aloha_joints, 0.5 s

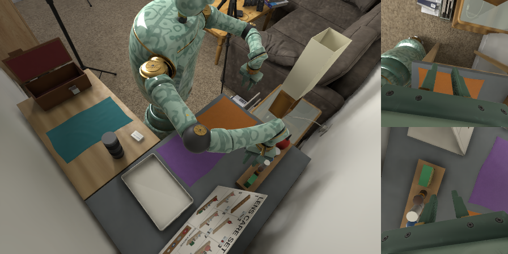R joints 105 44 -102 84 125 -114 -21, 552 -323 130, -9 -22 -97, -98 -15 12, 31. L joints 77 32 -70 115 122 -135 11, 438 124 110, 2 4 -100, 90 -44 0, 30. Torso joints 264. Base. Camera 394 -741 935, -15 51 -85, 93 37 6
[1.339, 0.561, -1.229, 2.011, 2.136, -2.348, 0.197, 0.27, 1.834, 0.765, -1.782, 1.473, 2.184, -1.996, -0.367, 0.29, 0.264, 0.000, 0.000, 0.000]

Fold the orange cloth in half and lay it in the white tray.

[1.248, 0.282, -1.245, 1.782, 1.945, -2.292, 0.183, 0.27, 1.752, 0.855, -1.648, 1.825, 2.185, -2.023, -0.914, 0.29, 0.264, 0.000, 0.000, 0.000]
